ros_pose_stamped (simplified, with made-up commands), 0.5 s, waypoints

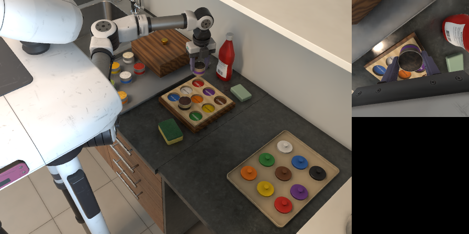R 790 161 108, 0 0 -100, 94 -34 0, 51. Base. Camera 52 -574 951, 43 51 -75, 77 -63 1
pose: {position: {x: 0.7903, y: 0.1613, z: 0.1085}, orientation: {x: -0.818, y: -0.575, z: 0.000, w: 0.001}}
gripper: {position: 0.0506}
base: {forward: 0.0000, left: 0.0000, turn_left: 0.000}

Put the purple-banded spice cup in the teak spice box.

pose: {position: {x: 0.7776, y: 0.0778, z: 0.0823}, orientation: {x: -0.818, y: -0.575, z: 0.002, w: -0.001}}
gripper: {position: 0.0406}
